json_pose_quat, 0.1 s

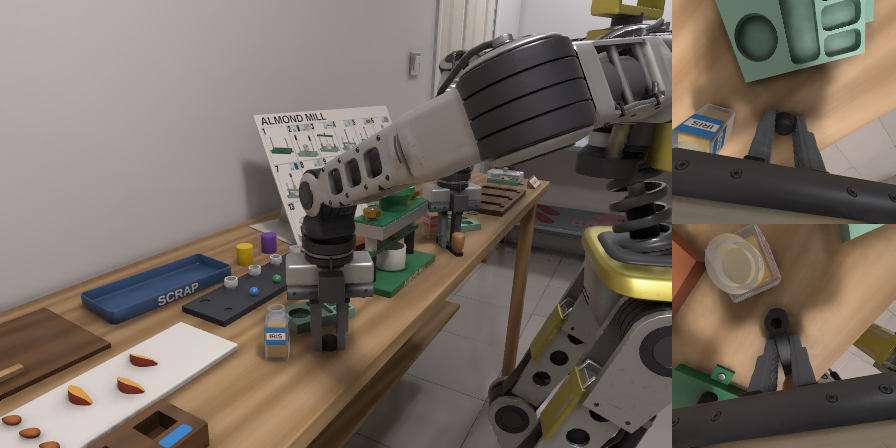R 282 -133 834, 0 0 -100, -87 -49 0, 15. L 408 317 832, 0 0 -100, -93 -37 0, 21. Base. Camera 231 891 1193, 27 -91 -31, -96 -28 0
{"right": {"position": [0.282, -0.133, 0.834], "rotation": [0.001, -0.863, 0.506, 0.000], "gripper": 0.015}, "left": {"position": [0.408, 0.317, 0.832], "rotation": [0.000, -0.828, 0.561, 0.002], "gripper": 0.021}, "base": [0.000, 0.000, 0.000]}

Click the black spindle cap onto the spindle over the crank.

{"right": {"position": [0.283, -0.132, 0.854], "gripper": 0.000}, "left": {"position": [0.408, 0.316, 0.853], "gripper": 0.000}}
